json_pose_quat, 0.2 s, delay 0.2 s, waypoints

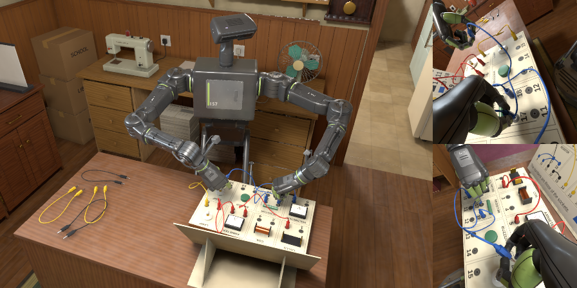R 455 29 913, -62 24 -74, 67 65 -35, 0, tips 17 36 105, 18 57 108, 6 44 63, -10 42 56, -22 41 51. L 466 250 854, -7 -2 -100, 1 100 -2, 0, tips 12 -39 124, 16 -59 125, 7 -45 62, -10 -43 56, -22 -41 51. Base. Camera 1494 65 1827, -81 -6 -58, -8 100 1
{"right": {"position": [0.455, 0.029, 0.913], "rotation": [0.357, -0.415, -0.837, 0.033], "gripper": 0.000, "thumb": [0.017, 0.036, 0.105], "index": [0.018, 0.057, 0.108], "middle": [0.006, 0.044, 0.063], "ring": [-0.010, 0.042, 0.056], "little": [-0.022, 0.041, 0.051]}, "left": {"position": [0.466, 0.250, 0.854], "rotation": [0.037, -0.003, -0.999, 0.008], "gripper": 0.000, "thumb": [0.012, -0.039, 0.124], "index": [0.016, -0.059, 0.125], "middle": [0.007, -0.045, 0.062], "ring": [-0.010, -0.043, 0.056], "little": [-0.022, -0.041, 0.051]}, "base": [0.000, 0.000, 0.000]}

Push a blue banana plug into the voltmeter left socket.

{"right": {"thumb": [0.019, 0.047, 0.100], "index": [0.020, 0.045, 0.101], "little": [-0.021, 0.041, 0.052]}, "left": {"position": [0.466, 0.249, 0.847], "rotation": [0.031, -0.004, -0.999, 0.007], "thumb": [0.018, -0.063, 0.114], "index": [0.020, -0.036, 0.115], "ring": [-0.010, -0.043, 0.055], "little": [-0.021, -0.041, 0.052]}}
